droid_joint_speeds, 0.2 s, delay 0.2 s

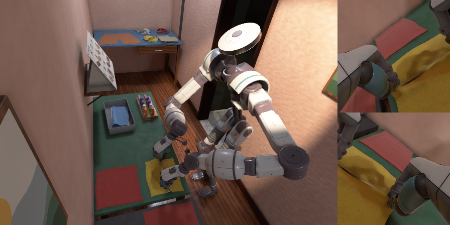R joints 63 4 -68 103 7 -98 65, 597 230 53, 1 1 -100, 100 9 1, 0, tips 22 39 152, 29 58 153, 7 56 153. L joints 91 82 -97 118 43 -40 53, 603 419 52, 1 0 -100, -100 9 -1, 0, tips 19 -52 151, 31 -59 154, 6 -60 152. Torso joints 496. Base. Camera 861 1038 1110, -27 -74 -62, -96 29 7

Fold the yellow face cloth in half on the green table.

[0.02, -0.01, 0.02, 0.02, 0.02, -0.04, -0.01, 1.00, 0.000, 0.000, 0.000, 0.000, 0.000, 0.000, 0.000, 0.000, 0.000, 0.03, 0.01, 0.02, 0.02, 0.06, -0.04, -0.04, 1.00, 0.000, 0.000, 0.000, 0.000, -0.016, 0.004, 0.000, 0.000, 0.000, 0.005, 0.000, 0.000, 0.00]
